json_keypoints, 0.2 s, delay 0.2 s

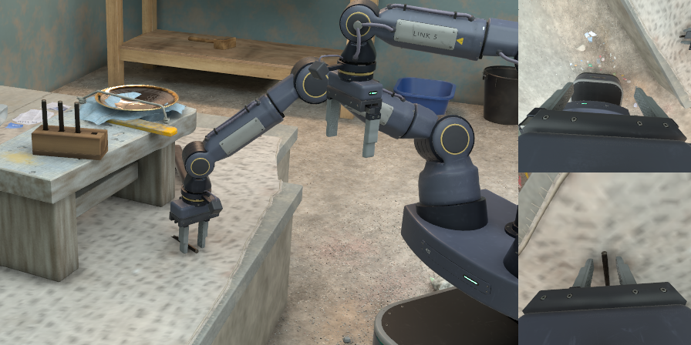R 584 -435 14, 2 -7 -100, 98 19 0, 40. L 443 -42 394, 0 0 -100, 0 -100 0, 110. Camera 1256 1070 878, -45 -81 -38, -88 47 4
{"right": {"points": [582.1, -426.9, 133.8, 554.9, -440.9, 13.9, 613.6, -429.3, 14.2]}, "left": {"points": [443.5, -42.5, 513.6, 443.4, -107.4, 393.5, 443.3, 22.6, 393.6]}}

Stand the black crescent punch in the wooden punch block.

{"right": {"points": [582.1, -426.7, 133.8, 574.5, -436.9, 14.0, 594.2, -433.0, 14.1]}, "left": {"points": [443.4, -42.4, 513.5, 443.4, -107.4, 393.5, 443.3, 22.6, 393.5]}}
